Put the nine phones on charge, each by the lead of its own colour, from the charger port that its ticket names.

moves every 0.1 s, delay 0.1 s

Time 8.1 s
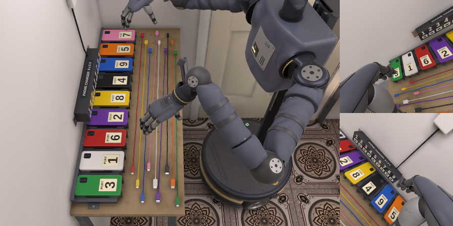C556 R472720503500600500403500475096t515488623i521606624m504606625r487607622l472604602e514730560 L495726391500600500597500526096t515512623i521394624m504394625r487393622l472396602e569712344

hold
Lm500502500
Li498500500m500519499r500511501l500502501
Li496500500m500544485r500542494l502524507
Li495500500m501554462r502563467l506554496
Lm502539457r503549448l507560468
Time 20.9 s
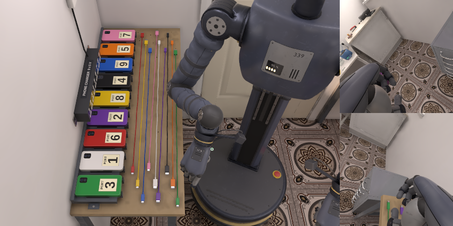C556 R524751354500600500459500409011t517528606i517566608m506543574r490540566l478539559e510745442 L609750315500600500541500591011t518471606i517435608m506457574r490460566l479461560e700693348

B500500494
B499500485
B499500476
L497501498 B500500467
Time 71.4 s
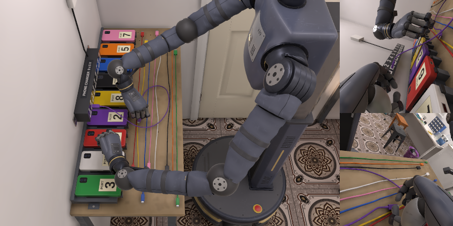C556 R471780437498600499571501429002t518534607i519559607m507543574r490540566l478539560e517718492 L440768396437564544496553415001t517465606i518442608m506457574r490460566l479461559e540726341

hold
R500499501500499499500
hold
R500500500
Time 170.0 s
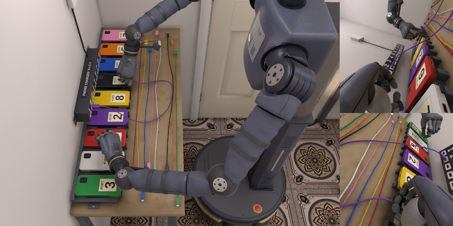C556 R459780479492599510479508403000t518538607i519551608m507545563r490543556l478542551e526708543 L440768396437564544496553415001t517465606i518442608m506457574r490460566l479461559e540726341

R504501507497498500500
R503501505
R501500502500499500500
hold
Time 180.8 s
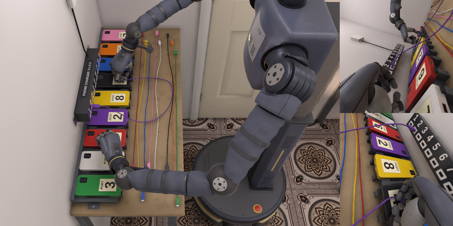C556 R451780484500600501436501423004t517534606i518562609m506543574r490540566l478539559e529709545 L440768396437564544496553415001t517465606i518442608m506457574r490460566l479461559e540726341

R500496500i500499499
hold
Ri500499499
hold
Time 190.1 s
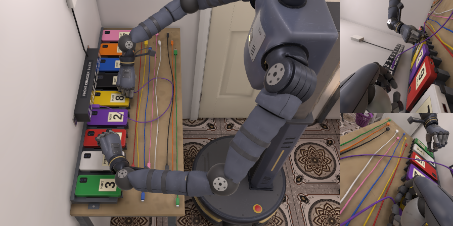C556 R461783465500600500496500400000t518536607i518557608m506544574r490540566l478539560e521713530 L440768396437564543496553415001t517465606i518442608m506457574r490460566l479461559e540726341

Rt498503499
Rt499503499
R499499499t499504499 L500500499
hold
hold
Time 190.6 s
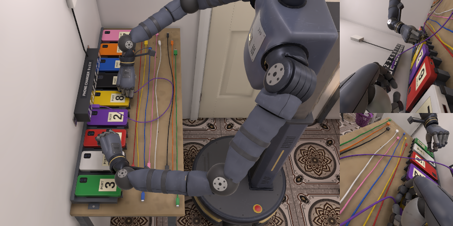C556 R461783465500600500495500400000t517537606i519556608m506543574r490540566l478539560e522713530 L440768396437564544496553415001t517465606i518442608m506457574r490460566l479461559e540726341

hold
hold
Rt499505499i500496500
R499499500t500505500i501495500
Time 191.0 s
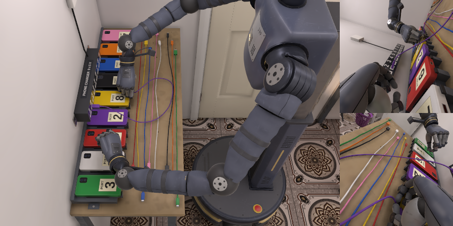C556 R461783465500600500495500400000t517537607i519556608m506543574r490540566l478539560e522713530 L440768396437564544496553415001t517465606i518442608m506457574r490460566l479461559e540726341

Ri501495500
R500498500t500500499i501495499
R500499500i501494498
Rt500504498i500498498
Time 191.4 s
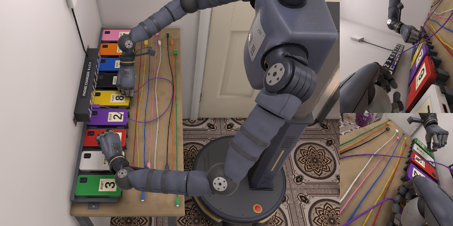C556 R461783465500600500495500400000t517538608i519553609m506543574r490540566l478539560e522712530 L440768396437564544496553415001t517465606i518442608m506457574r490460566l479461559e540726341

Rt500506498i500498498m500500498r500500498l500500498
Rm500500497r500500497
Rm500500497r500500497l501500497
Rm500500497r500500497
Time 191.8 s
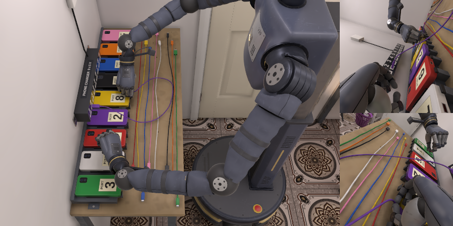C556 R461783465500600500495500400000t517538607i519552608m506543573r490541564l478539558e522712530 L440768396437564544496553415001t517465606i518442608m506457574r490460566l479461559e540726341

Rm500500497r500501498l501501498
hold
hold
hold
R500499501
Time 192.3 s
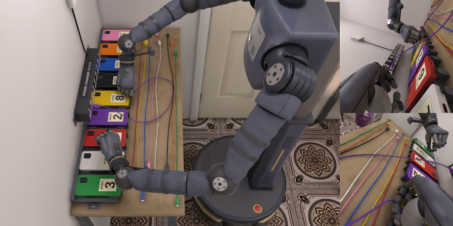C556 R461783465500600500495500400000t517538607i519552608m507543569r490541561l479540555e522712530 L440768396437564544496553415001t517465606i518442608m506457574r490460566l479461559e540726341

R500499503
R501499506
R501499507e501497507
R501497506e500495507
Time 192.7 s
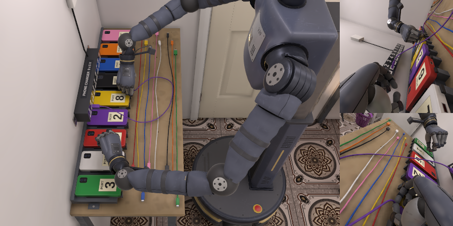C556 R461783467500600500495500400000t517539607i519552608m507543569r490541561l479540555e522712531 L440768396437564544496553415001t517465606i518442608m506457574r490460566l479461559e540726341

R500494504
R501491503
R501489502
R500491501
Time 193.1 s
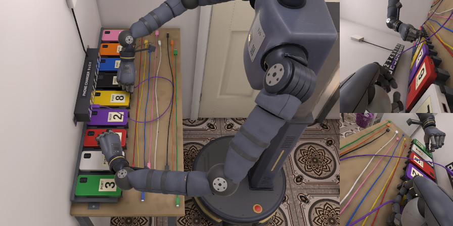C556 R461780469500600500495500400000t517539607i519552608m507543569r490541561l479540555e522710534 L440768396437564544496553415001t517465606i518442608m506457574r490460566l479461559e540726341

R500494500
R500497500
hold
hold
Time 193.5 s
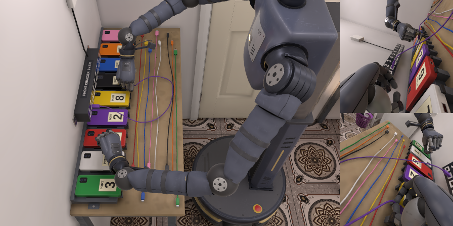C556 R461778469500600500495500400000t517539607i519552608m507543569r490541561l479540555e522709535 L440768396437564544496553415001t517465606i518442608m506457574r490460566l479461559e540726341

R500498503
R500497505500501500500
R497497509500505500500
R494498512500508500500
R491499514499511500500
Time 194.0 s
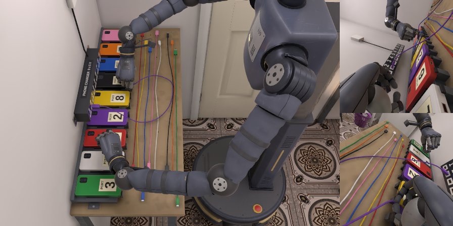C556 R460777471500600500492500400000t517539607i519552608m507543569r490541561l479540555e523709537 L440768396437564544496553415001t517465606i518442608m506457574r490460566l479461559e540726341

R490500515499513500500
R489501515500513500500
R489501514500512500500m500500499
R490501513500512500500r500500499 L500500500
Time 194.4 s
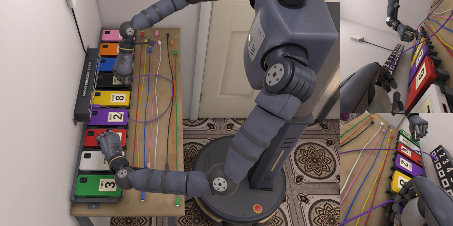C556 R456777477500600500474500403000t517539607i519552608m507543569r490541561l479540555e525708540 L440768396437564544496553415001t517465606i518442608m506457574r490460566l479461559e540726341

R492502512501511501500l500500499
R495505508500507501500
R498508503500503500500
R500508501
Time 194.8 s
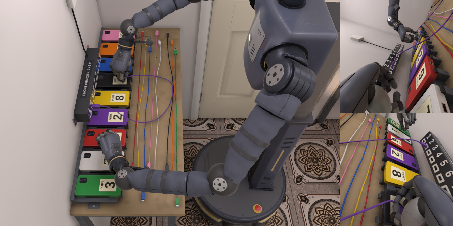C556 R453778482500600500460500408000t517539607i519552608m507543568r490541560l479540555e526709542 L440768396437564544496553415001t517465606i518442608m506457574r490460566l479461559e540726341

R500506500
R500504500t501504498m500501499
R500503499t501504497i501496498
Rr500501499
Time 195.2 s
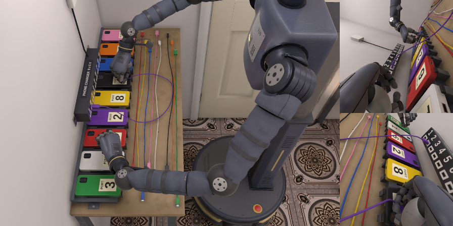C556 R452781483500600500459500409000t517539607i519552608m507544568r490541560l479540555e526710541 L440768396437564544496553415001t517465606i518442608m506457574r490460566l479461559e540726341

Rl500500499
Rt500505498
Rm500500499
hold
Rt500503498i500499499m500499501r500499501l501500501
R500500501t500499499i499504500m500499505r500498503l500500503
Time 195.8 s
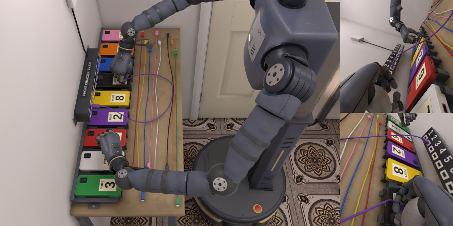C556 R452781482500600500459500409000t517539607i519552608m507544566r490542559l478540554e526710541 L440768396437564544496553415001t517465606i518442608m506457574r490460566l479461559e540726341

Rt500496499i499507500m499500506r500499503l500499504
R500500500i499506500m499500506l500500503
Rt500497500i499505500m500500502r500500502l500500502
Rm500500502r500500502l500500502
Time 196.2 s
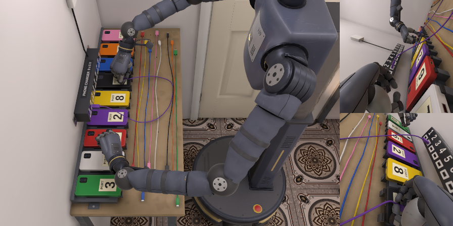C556 R452781483500600500459500409000t517535606i518558608m506544573r490541563l478540558e526710541 L440768396437564544496553415001t517465606i518442608m506457574r490460566l479461559e540726341

Rr500500502
Rr500500502
Rl501499501
Rt500501500
hold
R499499501i500499500
R498499501
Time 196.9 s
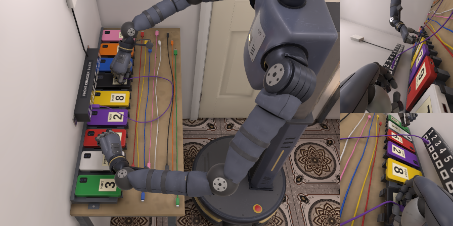C556 R452781483500600500459500409002t517535606i518560608m506544574r490540566l479539560e526710541 L440768396437564544496553415001t517465606i518442608m506457574r490460566l479461559e540726341

R497500501
R498501501i500499500
R499502501
R500503501
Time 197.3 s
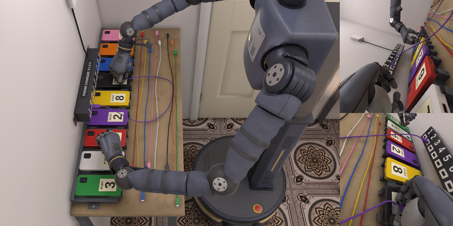C556 R451781483500600500459500409001t517535606i518559608m506544574r490540566l479539560e526710540 L440768396437564544496553415001t517465606i518442608m506457574r490460566l479461559e540726341

hold
hold
Rt500503500i500496501
hold
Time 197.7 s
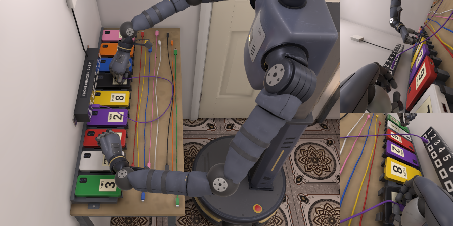C556 R451781483500600500459500409001t517535606i518559607m506544574r490540566l479539560e526710540 L440768396437564544496553415001t517465606i518442608m506457574r490460566l479461559e540726341

Rt500503500i500496500
Rt500502500i500495500
Rt500503500
Rt500503500i500496500
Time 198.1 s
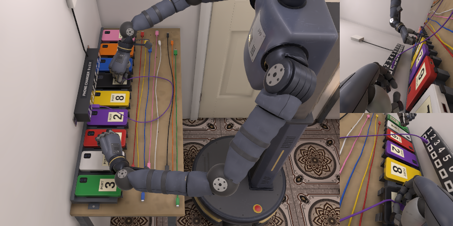C556 R451781483500600500459499409000t517538606i519555608m506544574r490540566l479539560e526710540 L440768396437564544496553415001t517465606i518442608m506457574r490460566l479461559e540726341

Rt500504500i501495500
Rt500505499i501495499
Rt500502499i500498499
Rt501506496i501494496m500500498r500500499l500501498
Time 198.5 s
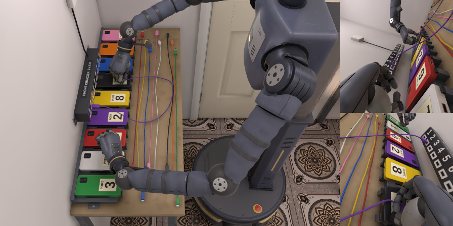C556 R451781483500600499459499409000t517540608i519553609m506544574r490540566l479539560e526710540 L440768396437564544496553415001t517465606i518442608m506457574r490460566l479461559e540726341

Rt501510494i502491494m500500497r500500497l500500497
Rt501511494i502490494m500500497l501500497
R501503501t501510494m500500497r500500497l501500497
Rm500500497r500500497
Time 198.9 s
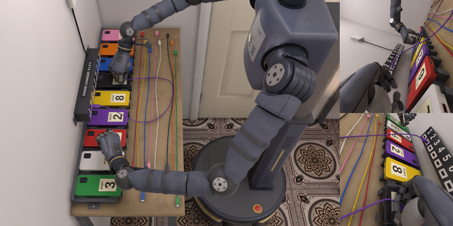C556 R451781483500600500459500409000t518541606i520553608m506544572r490540563l479539557e526710540 L440768396437564544496553415001t517465606i518442608m506457574r490460566l479461559e540726341

Rm500500497l500500498
Rm500500497r500500497l500500498
Rm500500497l500500498
Rm500500497r499501497l500501498
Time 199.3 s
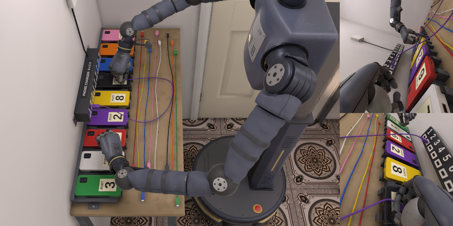C556 R451781483500600500459500409000t518541606i520553607m506544568r491540560l479539555e526710540 L440768396437564544496553415001t517465606i518442608m506457574r490460566l479461559e540726341

Rm500500497l500501498
hold
Rm500501498r500501499l500501499
Rl500501499
R501500501r500501499
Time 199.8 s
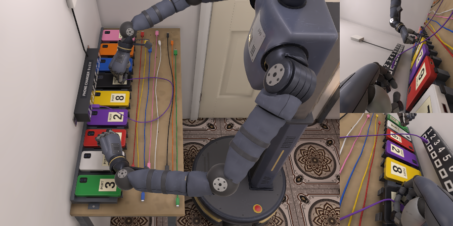C556 R451781483500600500459500409000t518541606i520553607m506544564r490541557l478541552e526710540 L440768396437564544496553415001t517465606i518442608m506457574r490460566l479461559e540726341

R501498501r500501499l500501499
R501492500t501508495i501492496r500502499
R502488498t500505497i500494497e499491506
R502488498i500495498
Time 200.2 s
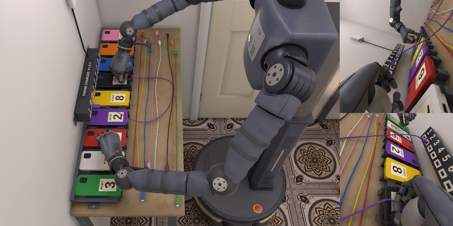C556 R451780483500600500459500409000t518541607i521553608m506545563r490543556l478542551e526709541 L440769396437564544496553415001t517465606i518442608m506457574r490460566l479461559e540726341

R502491498i499495498
Rr500500501l501499501
R500498500t500505497
hold
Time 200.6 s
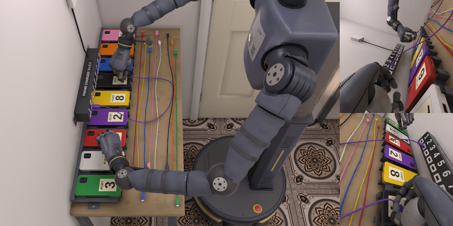C556 R452776482500600500459500409000t517540607i519553608m506545563r490543556l478542551e526707543 L440768396437564544496553415001t517465606i518442608m506457574r490460566l479461559e540726341

Rm500500501
hold
R501500500500499500500i501495497
R504500497500497500500t501506497
R509500493500494500500m500500499
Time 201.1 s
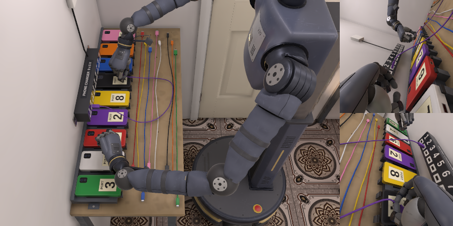C556 R452776483500600500460500408000t517540607i519552608m506545564r490543557l478541552e526707543 L440768396437564544496553415001t517465606i518442608m506457574r490460566l479461559e540726341

R516500488500490501500r499500499l500501499
R522500484500485501500
R526500481500483501500
R527500479500482501500
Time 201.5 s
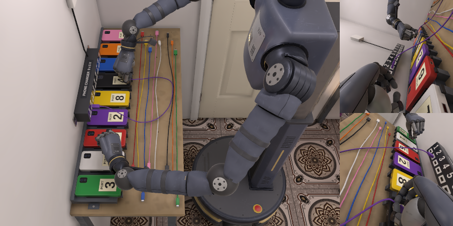C556 R459776478499600500474500403000t518540607i519552608m506545563r490543556l478542551e526708543 L440768396437564544496553415001t517465606i518442608m506457574r490460566l479461559e540726341

R526501479501483501500
R523501477500485501500
R517502473500489500500
R510504468500493500500e490503484
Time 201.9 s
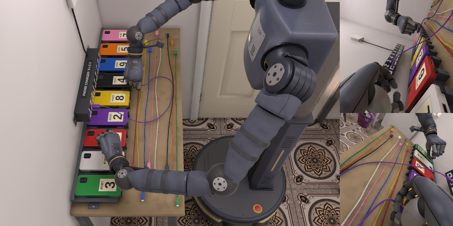C556 R470776468497600500499500400000t518540607i519552608m506545563r489543556l478542551e527709541 L440768396437564544496553415001t517465606i518442608m506457574r490460566l479461559e540726341

R505505465e488503480
R502506463
R501506462
R501506463
